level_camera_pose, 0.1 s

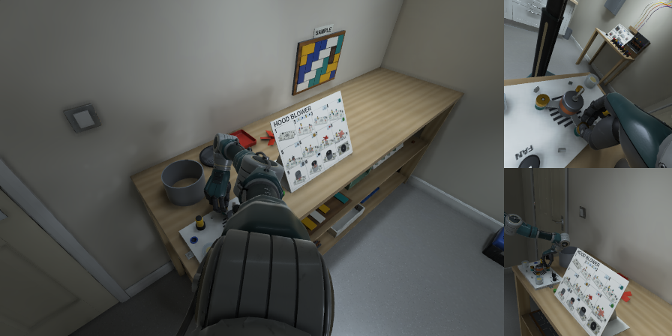R -101 693 546, 4 100 -6, -31 -4 -95, 5, tips 21 42 121, 24 61 125, 6 62 126, -10 40 66, -22 39 59. Base. Head -83 43. Camera 1629, 0 68 73, 100 0 0
R475673386504600494469496405005t500500500i500500500m500500500r500500500l500500500 B500500500 E500500

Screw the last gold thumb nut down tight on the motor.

R475675386504600493468495405008t495494502i499496499m500496498r500500498l501500499
